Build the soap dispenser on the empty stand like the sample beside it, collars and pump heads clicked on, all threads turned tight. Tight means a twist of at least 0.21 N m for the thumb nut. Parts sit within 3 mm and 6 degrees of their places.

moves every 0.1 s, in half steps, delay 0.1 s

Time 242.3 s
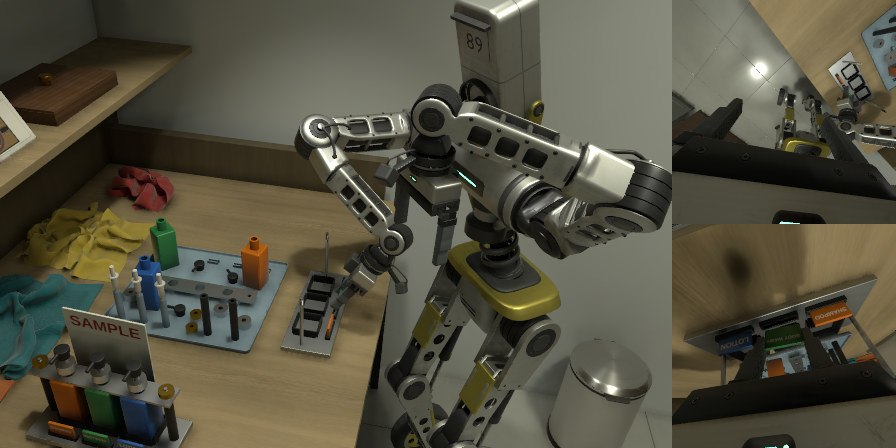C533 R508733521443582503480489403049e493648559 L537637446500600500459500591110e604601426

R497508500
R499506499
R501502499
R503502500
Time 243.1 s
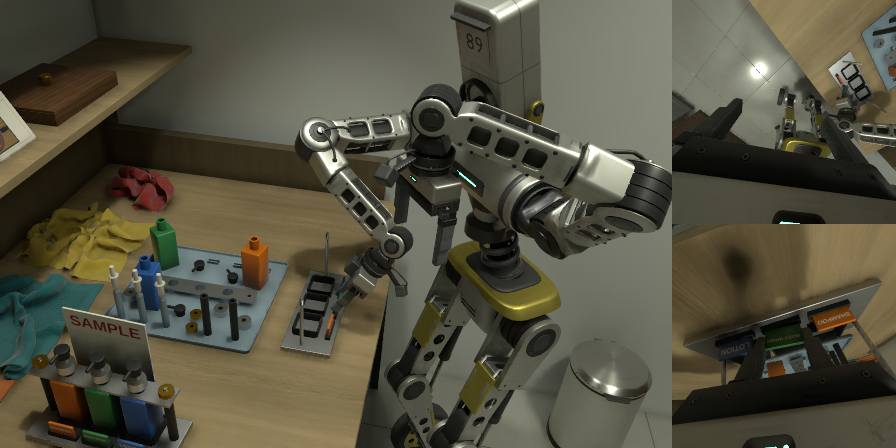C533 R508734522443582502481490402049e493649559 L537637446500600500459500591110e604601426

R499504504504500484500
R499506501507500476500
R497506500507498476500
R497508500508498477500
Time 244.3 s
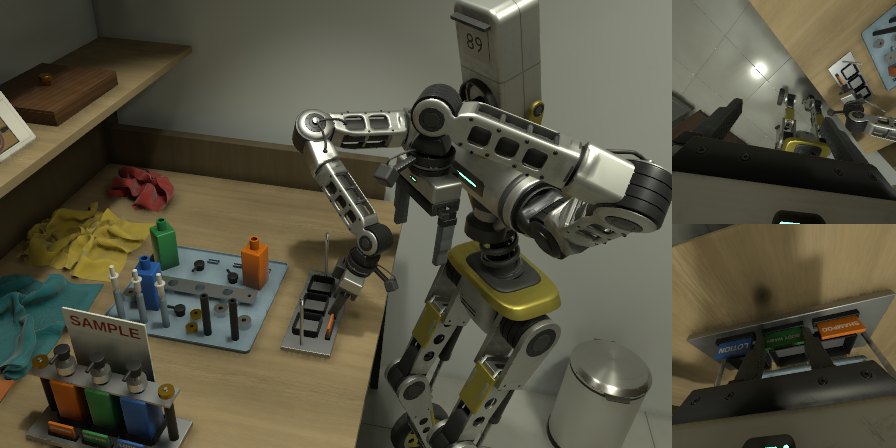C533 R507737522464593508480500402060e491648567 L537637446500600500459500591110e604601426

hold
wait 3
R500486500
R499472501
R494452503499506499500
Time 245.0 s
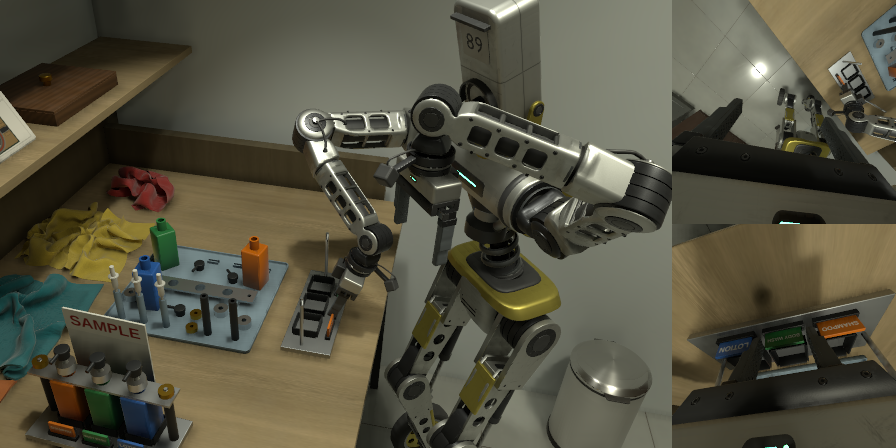C533 R507734522463593508480500402060e491645568 L537637446500600500459500591110e604601426

R487436507500514497500
R470428519499530493500
R454428530496548490500
R432438540493570487500
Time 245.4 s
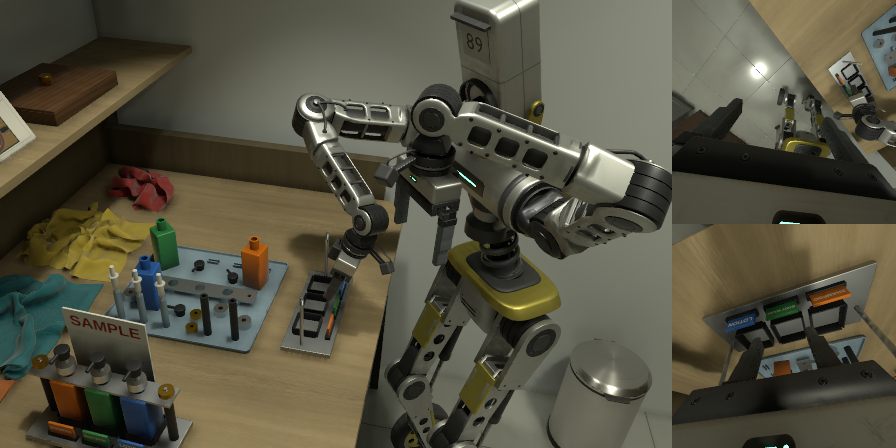C533 R502721525469594512464500407060e491637579 L537637446500600500459500591110e604601426

R418450549490586485500
R410456552486594486500e508494586
R407460552483598489500e512494576
R404466549480598492500e513500566
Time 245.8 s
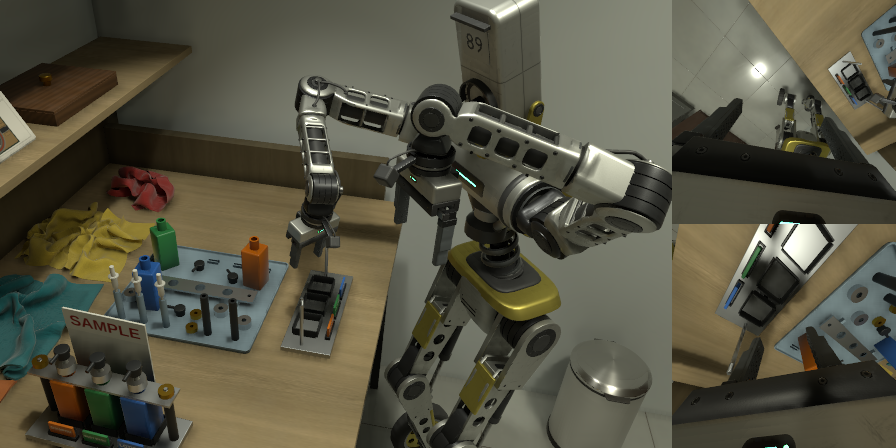C533 R484710535490598517414500449060e492635597 L537637446500600500459500591110e604601426

R404474546480596494500e512506554
R413484543482586499500
R425494536484572502500
R445504524489552503500
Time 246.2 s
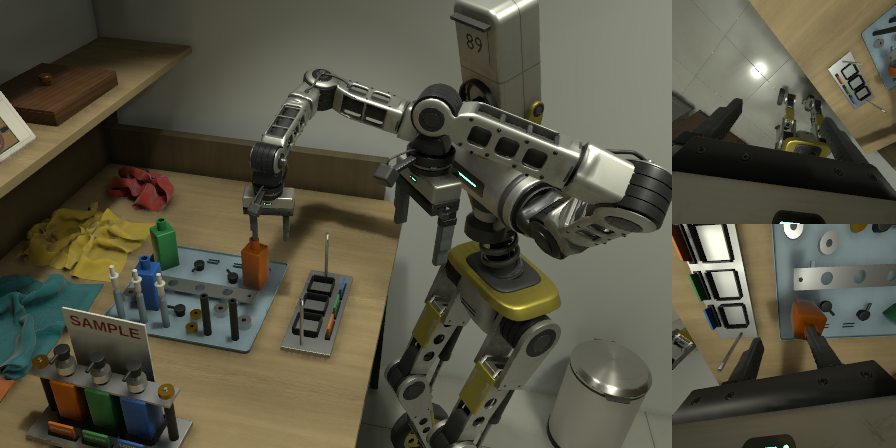C533 R463705546502600503402501522060e495637607 L537637446500600500459500591110e604601426

R465510516493534504500
R482510510497516503500
R494508503
R499504499501500501500
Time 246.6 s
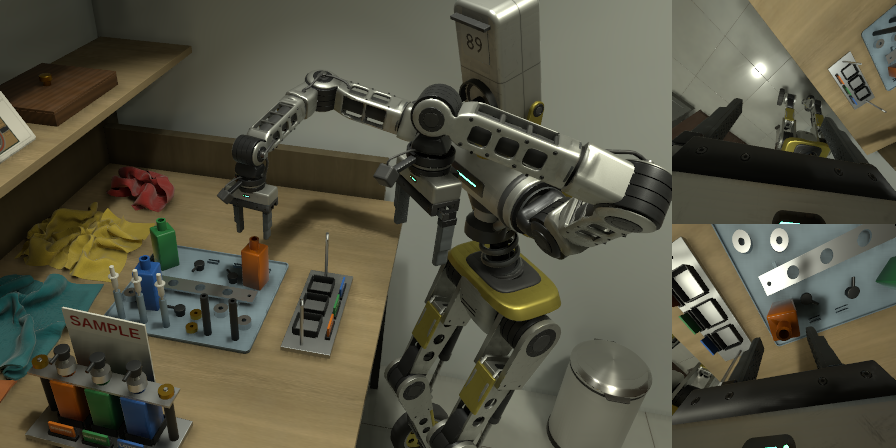C533 R457706548500600500407500537060e495639609 L537637446500600500459500591110e604601426

hold
R501500499500500500500
hold
R500500500
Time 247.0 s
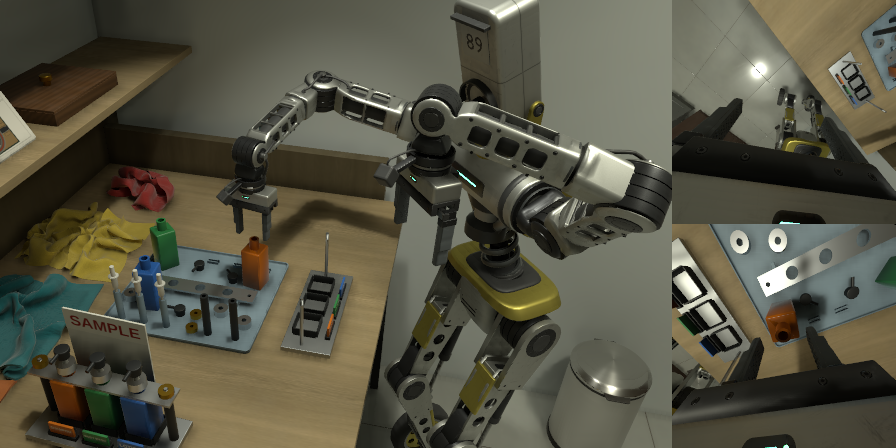C533 R457707548500600500407500537060e495639608 L537637446500600500459500591110e604601426

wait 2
R501514501500502500500
R504532501
R504558501
R501574501
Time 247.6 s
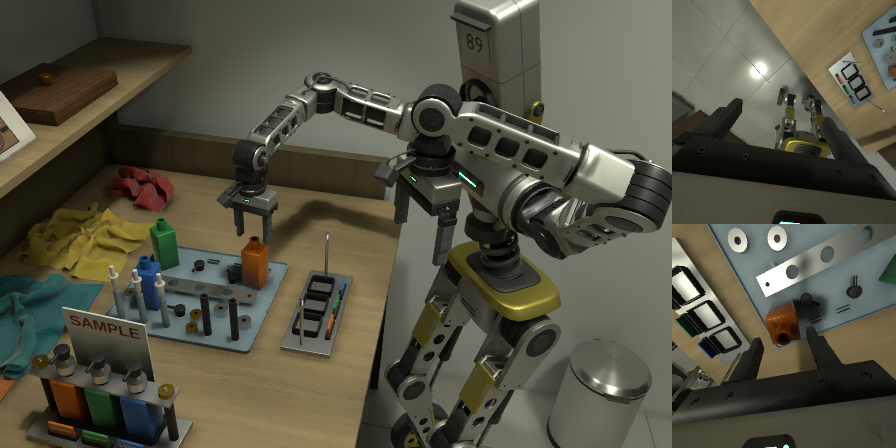C533 R458714548500600500407500538060e494642608 L537637446500600500459500591110e604601426

R500562500
R500538500
R500516500
hold
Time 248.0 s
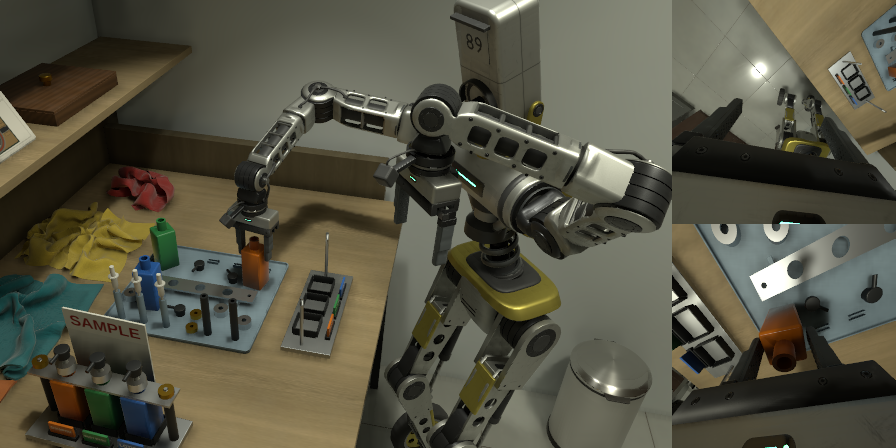C533 R458723548500600500407500538060e493646607 L537637446500600500459500591110e604601426

hold
R500500500500502500486
hold
R500500500500500500500
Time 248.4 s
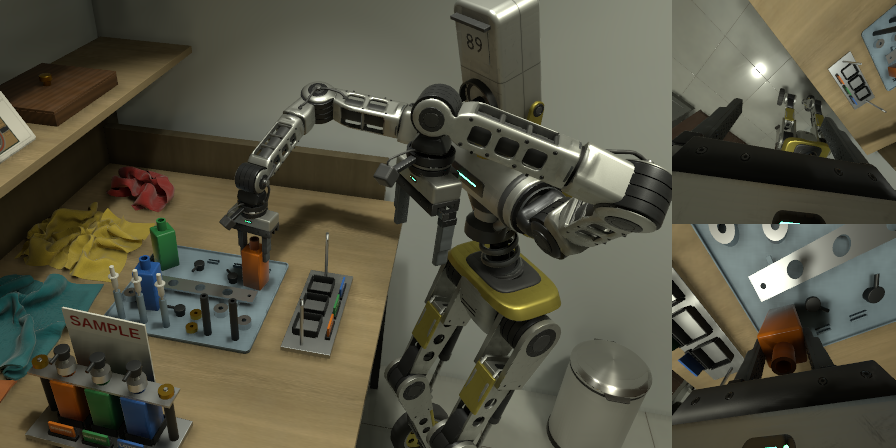C533 R458723548500600500408500538050e493646607 L537637446500600500459500591110e604601426

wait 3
R501490499
R504478496
R514466483500498500500e500478494
R525462469500496500500
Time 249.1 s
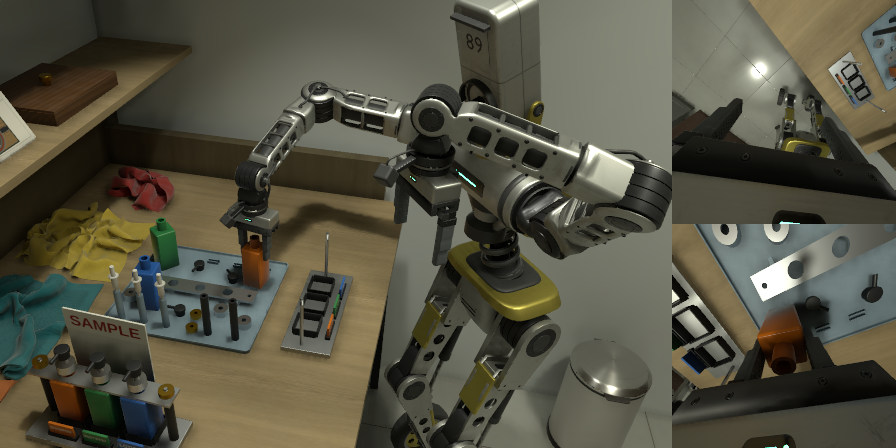C533 R459719547500600500407500538050e494643607 L537637446500600500459500591110e604601426

R541462450500492500500
R553466435500490500500
R564476420500490500500
R570488412500488500500
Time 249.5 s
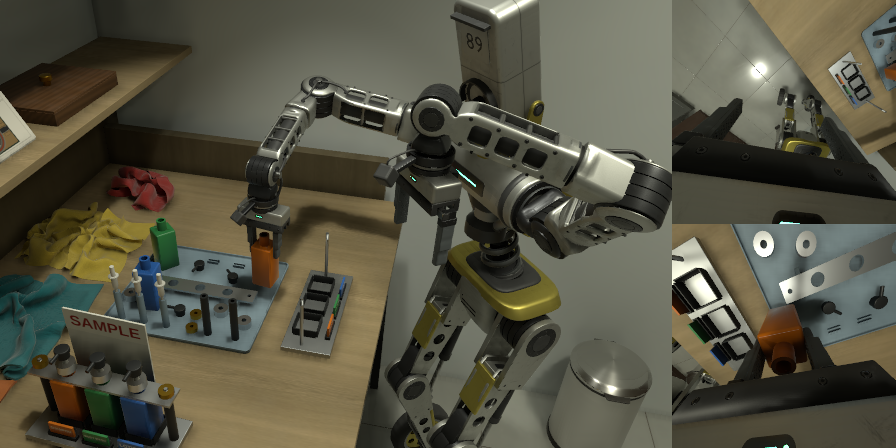C533 R471712533500600500405500532050e492639600 L537637446500600500459500591110e604601426

R573494409500488500500e491484427
R573496412499488499500
R565500423499490499500
R550504437500492500500
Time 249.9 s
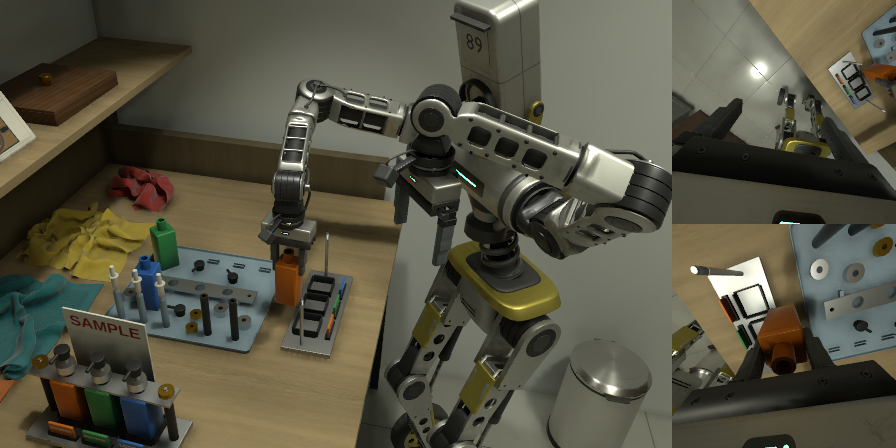C533 R486711514500600500403500523050e491637584 L537637446500600500459500591110e604601426

R535506456500494500500
R522508472500496500500
R511508486
R503506494
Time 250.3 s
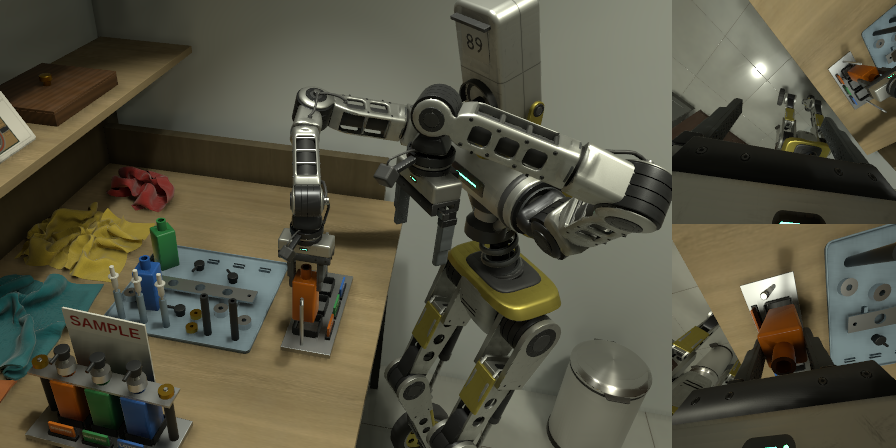C533 R492713507500600500402500520050e491638576 L537637446500600500459500591110e604601426

R500504500
hold
hold
hold
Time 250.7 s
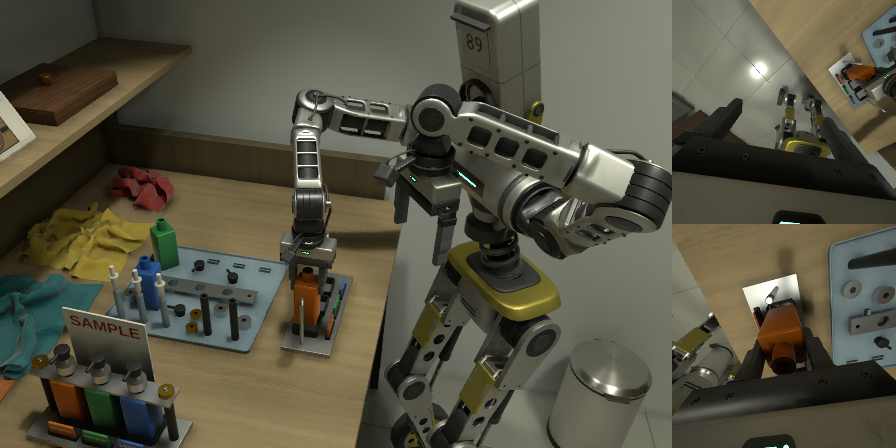C533 R492713507500600500402500520050e491639576 L537637446500600500459500591110e604601426

hold
R500502500499498499500
R503506500
R503510500
R500512500
R500512500
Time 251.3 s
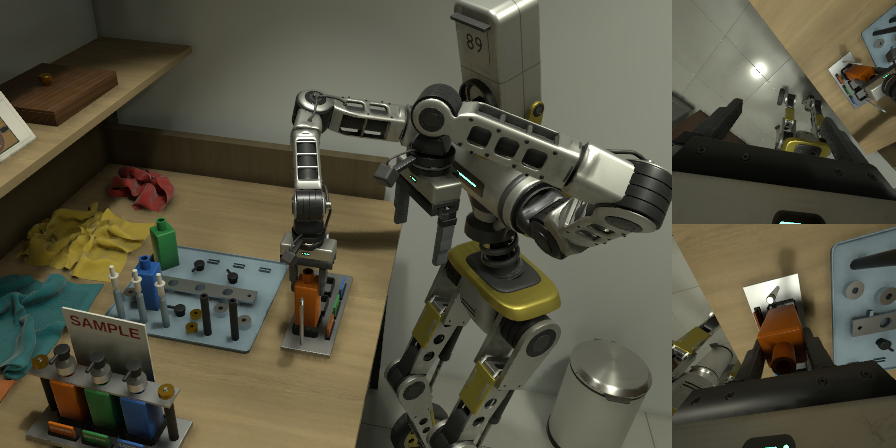C533 R492715507500600500402500519050e491640576 L537637446500600500459500591110e604601426

R500510500
R500510500
R500510500
R500512500
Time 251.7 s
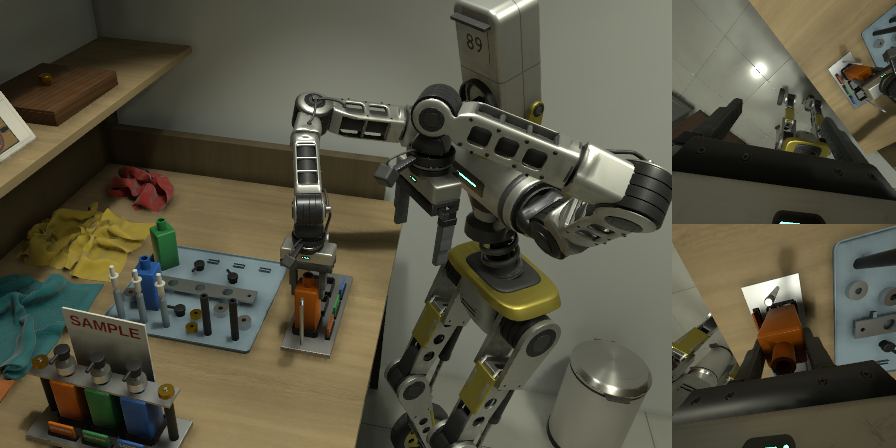C533 R492717507500600500402500519050e490641576 L537637446500600500459500591110e604601426

R500512500
R500510500
R500510500
R500508500
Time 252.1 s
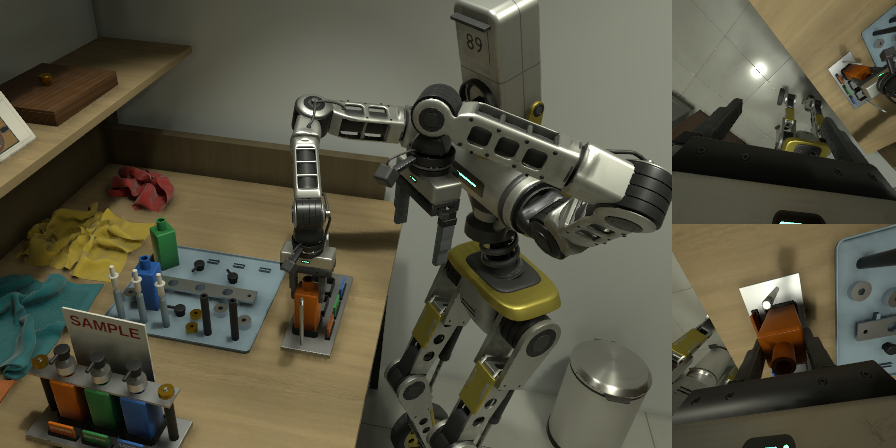C533 R492720507500600500402500519050e490642576 L537637446500600500459500591110e604601426

R500504500
hold
R500502500
hold
R500502500500500500510
hold
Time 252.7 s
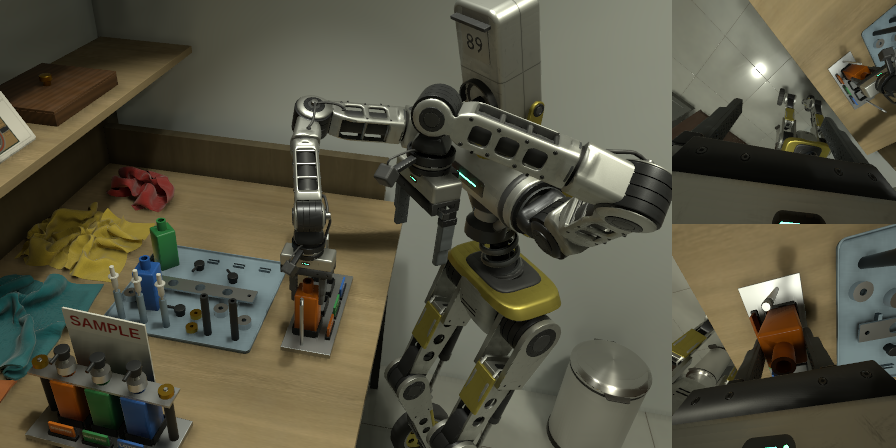C533 R492721507500600500402500519050e490643575 L537637446500600500459500591110e604601426

hold
hold
hold
hold
R500486500
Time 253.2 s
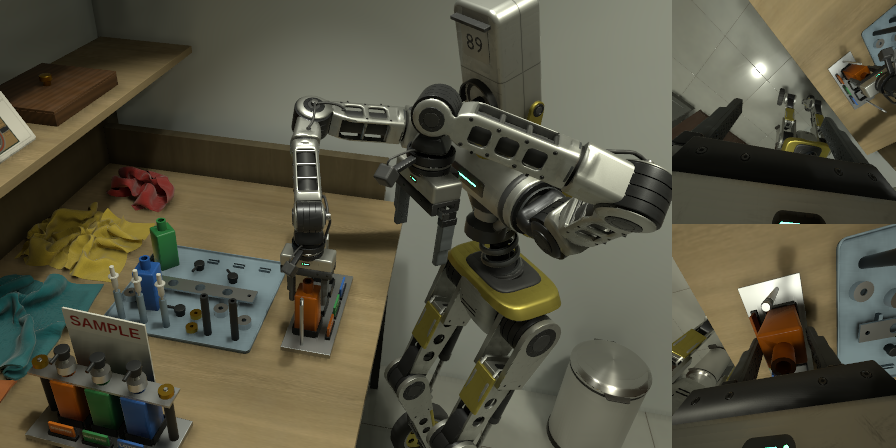C533 R492721507500600500402500519060e490643575 L537637446500600500459500591110e604601426

R500468500
R500442500
R500420500
R493404499500506500500
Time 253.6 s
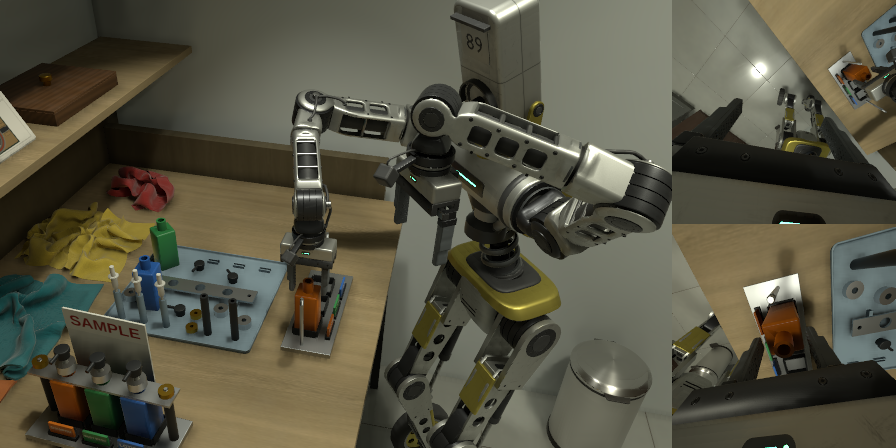C533 R492709507500600500402500519060e491637577 L537637446500600500459500591110e604601426

R486402497500516500493e511450506
R470426493500534500500e511458497
R452458489501552499489e507480487
R429498486501574499500
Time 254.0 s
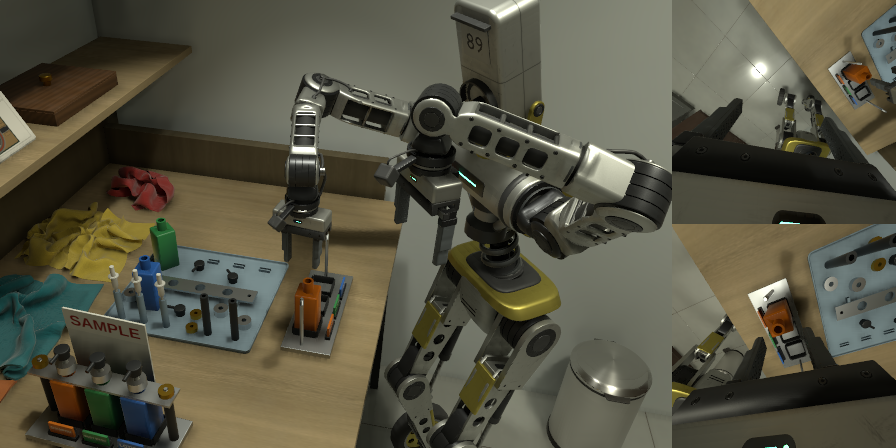C533 R483693505501600500413501549041e493629577 L537637446500600500459500591110e604601426

R415530484500592500492
R407550481500600500500
R404556481501602501497
R412558484501594501500
